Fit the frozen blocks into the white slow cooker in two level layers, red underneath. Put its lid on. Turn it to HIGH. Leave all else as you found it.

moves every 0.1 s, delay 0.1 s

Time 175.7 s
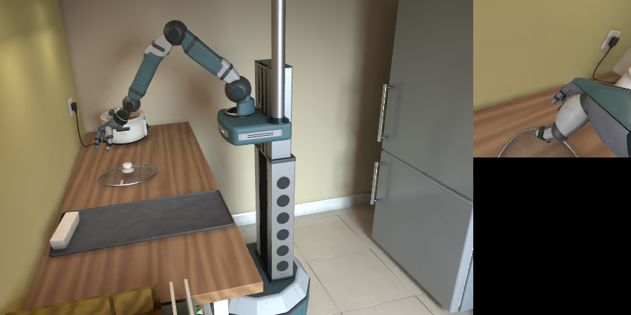C523 R347646642479587455417509555037t515511624i515582625m506544574e438530656

R507506444499490503500
R506506445499490503500
R507506445499490502500
R507505444499491502500
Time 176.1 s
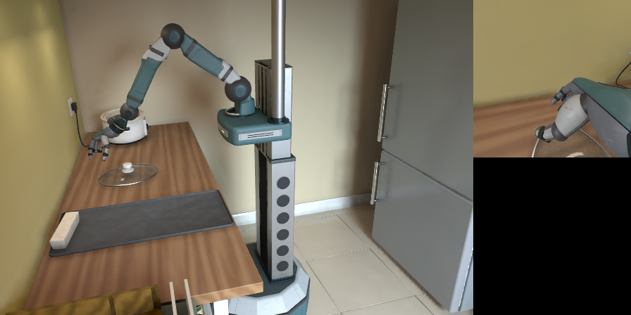C523 R349649619483586451409506542037t515511624i515582625m506544574e437532647

R507505445498491502500
R507505445498491502500
R508506445499491502500
R508506446499491503500
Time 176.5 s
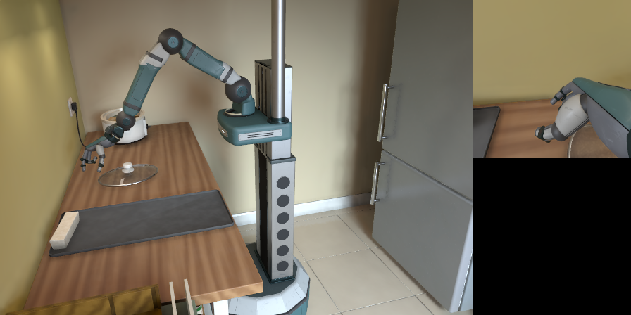C523 R351651598487585448405504530037t515511624i515582625m506544574e436536636

R507505446498491503500
R507505445498492502500
R508506446498492502500
R508506445498492502500
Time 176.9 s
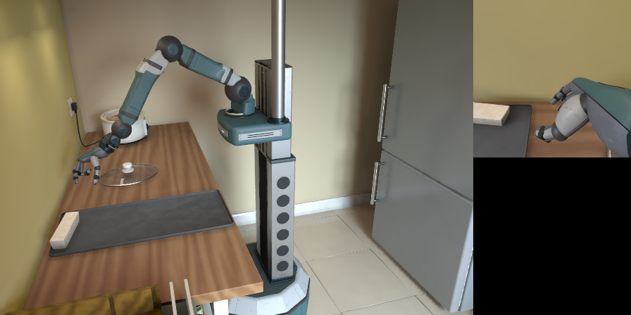C523 R353654572492583445401501516037t515511624i515582625m506544574e436542626

R507505446498492502500
R507505446498492502500
R507505446498493502500
R507506447498493502500
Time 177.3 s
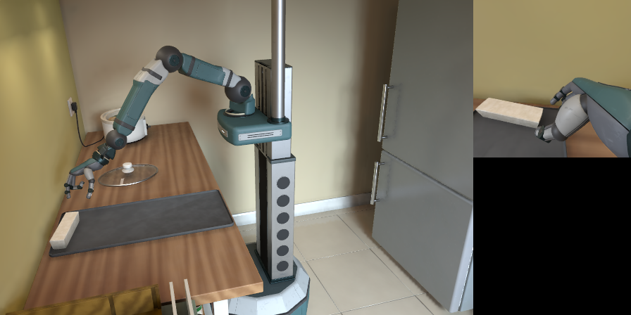C523 R355656548496582442400498504037t515511624i515582625m506544574e436550616

R507506451498494502500
R506504457498495502500
R504502470498496501500
R503501481499498501500
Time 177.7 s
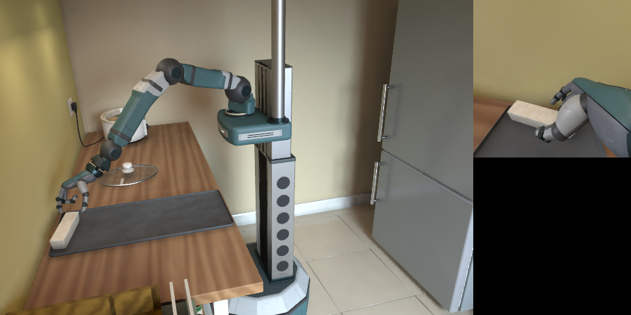C523 R357658528499580440400496495037t515511624i515582625m506544574e437560607

R502501492
R501500497
hold
hold
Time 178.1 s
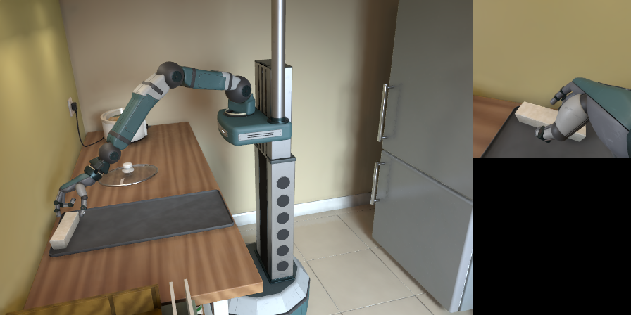C523 R358658525500580440400495494037t515511624i515582625m506544574e437563605

R498503500502499500500
R495506499504498500500
R491510497506497500500
R489513496507497500500
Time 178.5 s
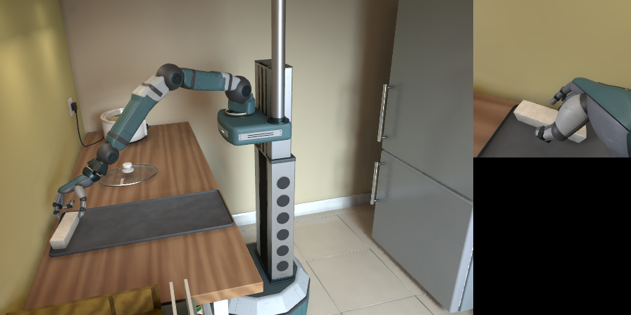C523 R356660524501582443400496492037t515511624i515582625m506544574e437565605

R492514498505497500500
R495513499
R498511500
R499511501500500500500
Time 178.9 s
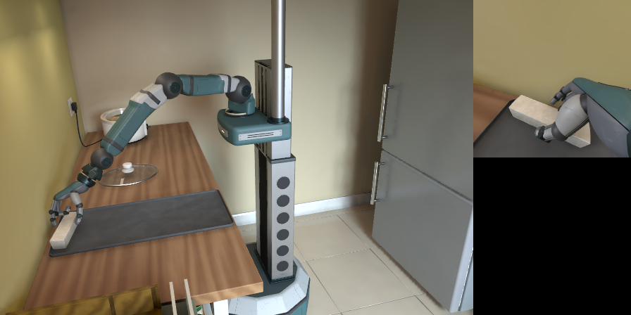C523 R353666524503585448401496488037t515511624i515582625m506544574e435573604

R500510501
R500508500
R500504500
hold
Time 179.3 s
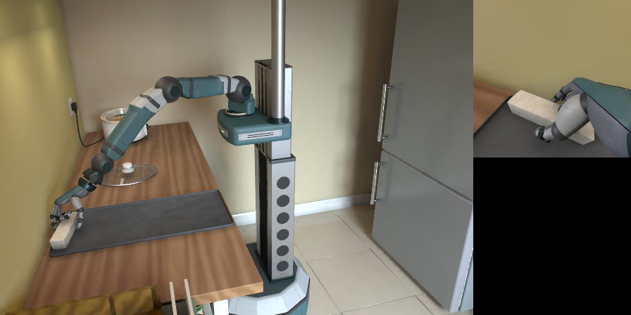C523 R353670524503586448401496488037t515511624i515582625m506544574e434576604

hold
Rt500506500i500495500
hold
Ri500495500
Rt500504500i500501500
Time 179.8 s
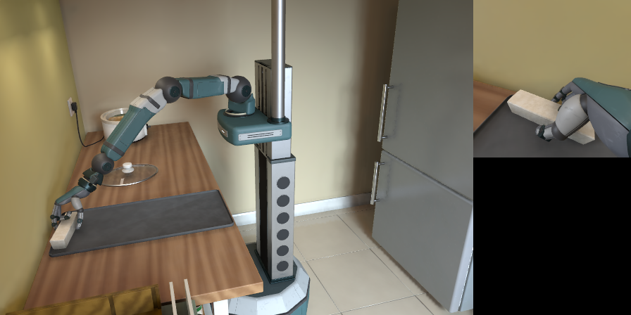C523 R353670524503586448401496488032t515515624i515579625m506544574e434576604

Rt500503500
Rt500503500
Rt500504500
hold
Rt500504500
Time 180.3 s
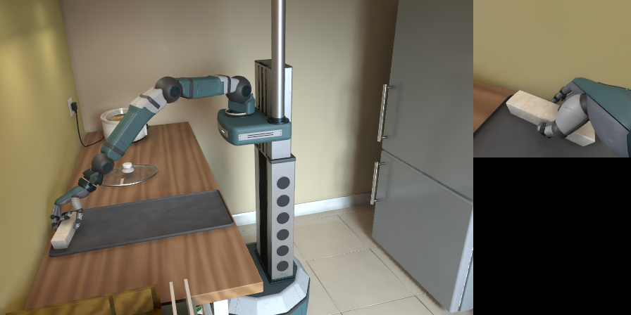C523 R353670524503586448401496488027t516519624i515580625m506544574e434576604

Rt500504500
hold
Rt499503500
Ri500496500
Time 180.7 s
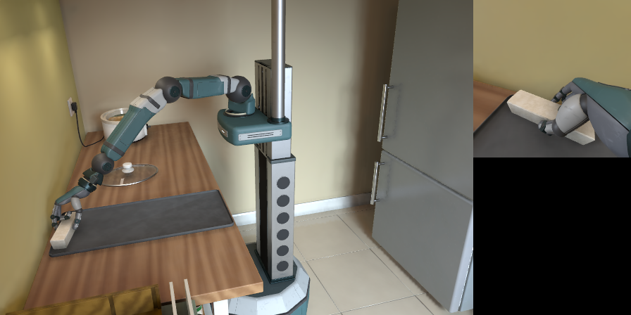C523 R353670524503586448401496488024t516523624i515580625m506544574e434576604

Rt500511497i501486498m500500498
Rt502520494i502477496m500500497
Rt502523493i502476495m500500497
R500500500t503524493i503475495m500500497
Rm500500497
Rm500500497
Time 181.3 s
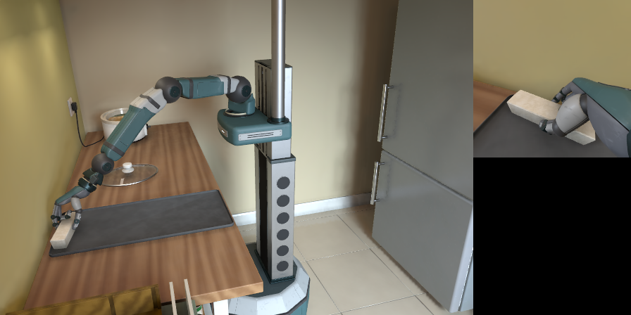C523 R353670524503585448401496488020t515525624i515577625m506544570e434576603

Rt502525492m500500497
hold
R500499500i502476494m500500497
R500493500
R500485500m500500497
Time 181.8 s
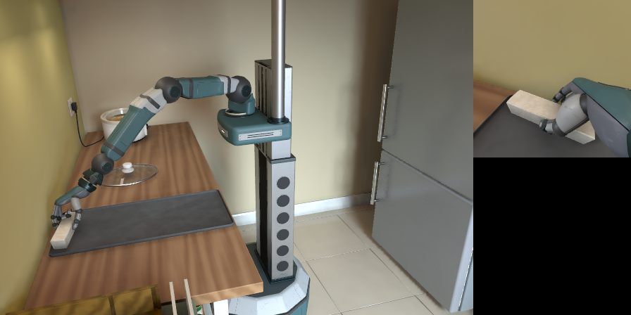C523 R353670524503586448401497488020t515525624i516577625m506544566e434576604

R500471501
R500459504
R498456516501501500500m500501499
R496461529501503500500
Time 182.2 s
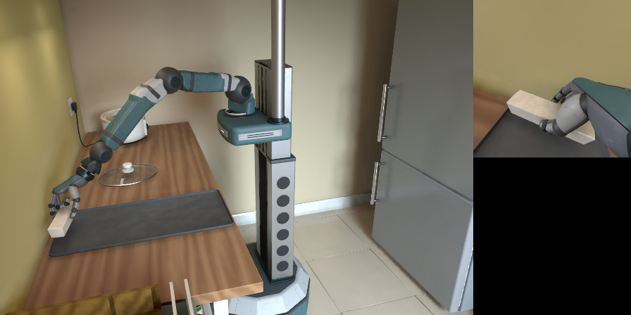C523 R353658525503586448401496489020t515525624i515577625m506544564e436568605

R495473542500505500500
R495483551500507500500
R495489555500507500500
R494490556500507500500
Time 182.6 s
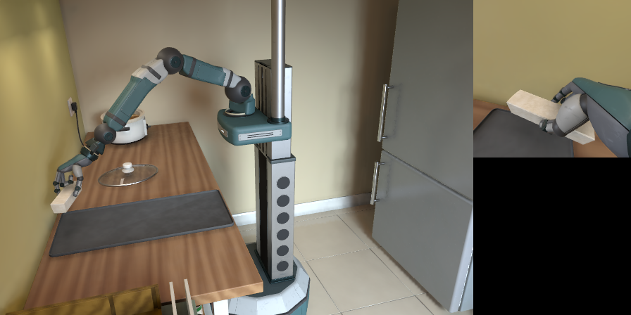C523 R352648541499586448400496495021t515525624i515577625m506545563e437551613

R494490556500508500500
R494489556500508499500
R494489556501508499500
R494490556501508500500
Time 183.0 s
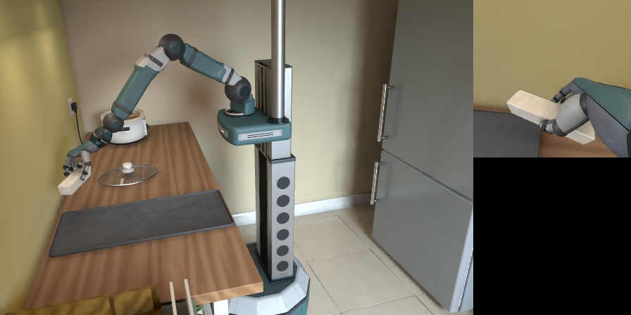C523 R350643567493586449400497508021t515525624i515577625m506545563e438540624

R494490556500508500500
R493489556500509500500
R493489556500509500500t504524492
R494490556501509500500
